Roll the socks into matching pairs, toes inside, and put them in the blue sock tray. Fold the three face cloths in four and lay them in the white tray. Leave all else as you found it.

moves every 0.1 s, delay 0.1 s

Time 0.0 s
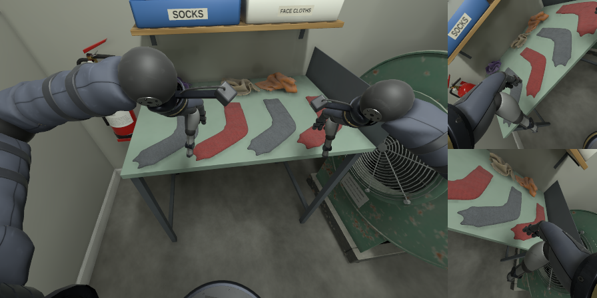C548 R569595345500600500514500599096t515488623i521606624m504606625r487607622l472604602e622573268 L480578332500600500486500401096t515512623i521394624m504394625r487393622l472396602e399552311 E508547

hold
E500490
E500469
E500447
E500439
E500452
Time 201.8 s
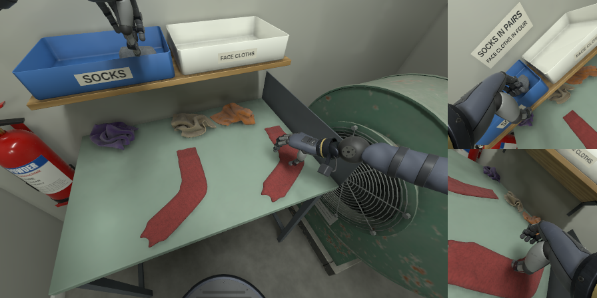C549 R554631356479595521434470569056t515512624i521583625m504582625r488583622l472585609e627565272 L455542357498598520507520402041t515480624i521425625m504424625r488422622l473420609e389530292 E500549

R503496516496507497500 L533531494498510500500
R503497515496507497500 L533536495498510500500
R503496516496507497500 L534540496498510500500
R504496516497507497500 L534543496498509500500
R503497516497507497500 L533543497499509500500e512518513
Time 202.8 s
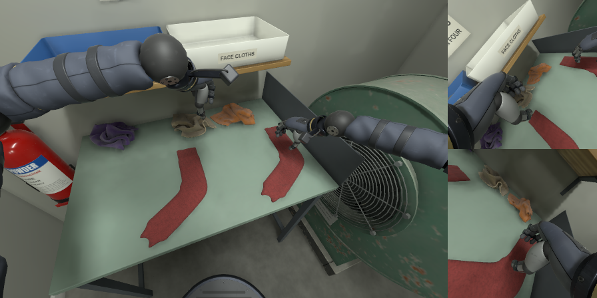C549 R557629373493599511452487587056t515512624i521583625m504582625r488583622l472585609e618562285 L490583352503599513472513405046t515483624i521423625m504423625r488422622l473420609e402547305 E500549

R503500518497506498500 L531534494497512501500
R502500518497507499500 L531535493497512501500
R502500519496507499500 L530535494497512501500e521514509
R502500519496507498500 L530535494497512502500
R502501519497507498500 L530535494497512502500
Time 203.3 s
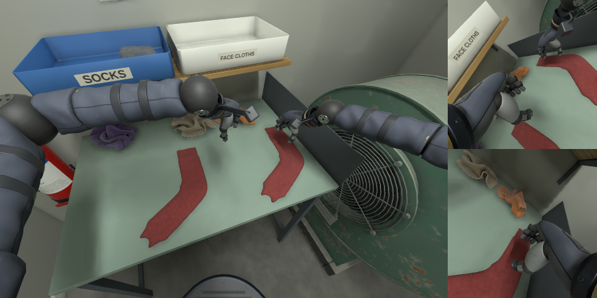C549 R559629382496600506462493592056t515512624i521583625m504582625r488583622l472585609e611562293 L505600349502600507453507412046t515483624i521423625m504423625r488422622l473420609e413556311 E500549

R501502519497506498500e484497514 L530536493497512501500
R501502519497506498500 L528534493497511501500
R501501516498505499500 L522527495497509501500
R501501510498504499500 L515519497498506501500
R500500504 L508510498
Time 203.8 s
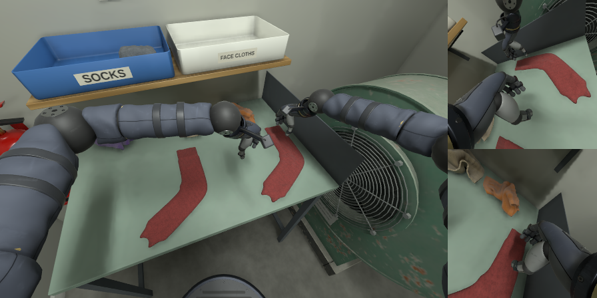C549 R559630391499600500472499596056t515512624i521583625m504582625r488583622l472585609e603562299 L519617346500600500437500422046t515483624i521423625m504423625r488422622l473420609e424564313 E500549

R500499501 L503503498500501500500
hold
R500500500 L499499500
hold
hold
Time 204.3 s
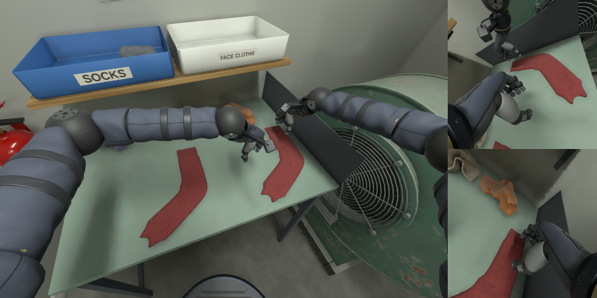C549 R560630392500600500473500596056t515512624i521583625m504582625r488583622l472585609e603562300 L520618346500600500436500424046t515483624i521423625m504423625r488422622l473420609e425564313 E500549

R500500503 L506501497
R499500505 L513502493
R499501508 L519505488500499500500e518500503
R500501509 L523506487
R500502510 L524507487
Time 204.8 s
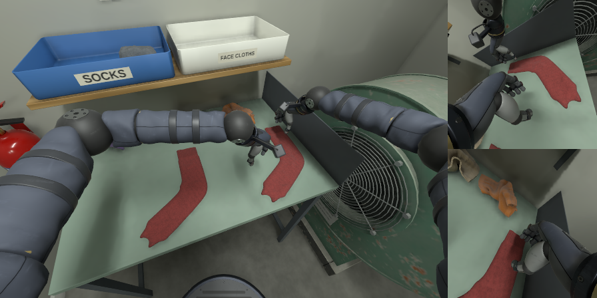C549 R559630395500600500473500596056t515512624i521583625m504582625r488583622l472585609e600563302 L529621341500600500436500423046t515483624i521423625m504423625r488422622l473420609e431565314 E500549

R499503510 L522509487500499500500
R499504509 L520510488
R499504508 L519511488
R500504507 L518512490500499500500
R499505507 L516513491
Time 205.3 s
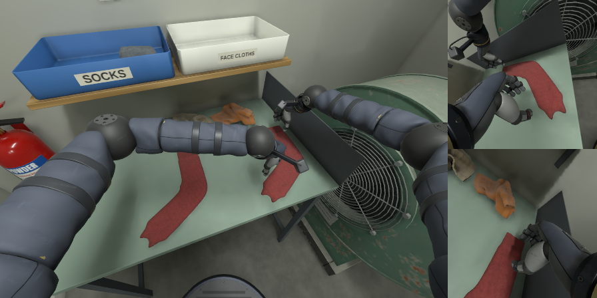C549 R559632400500600500473500596056t515512624i521583625m504582625r488583622l472585609e595565304 L539626336500600500437500422046t515483624i521423625m504423625r488422622l473420609e442570314 E500549

R500506506 L514513491500499500500
R499506506 L512514493
R499506505 L510515494500499499500
R499507504 L509515495
R500508502 L506514496500499500500e506519494
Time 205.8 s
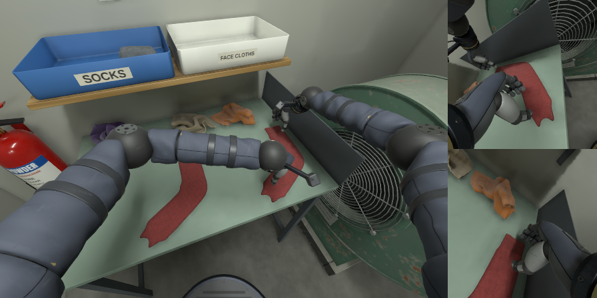C549 R558636403500600500473500596056t515512624i521583625m504582625r488583622l472585609e591568306 L545634332500600500439500421046t515483624i521423625m504423625r488422622l473420609e449575313 E500549

R500509501 L504515497e504527491
R500511501 L502517498500499500500e502528490
R500513501 L501518500e501521492
R499517500 L500519501e500520491
R500520500 L500520500e500522490
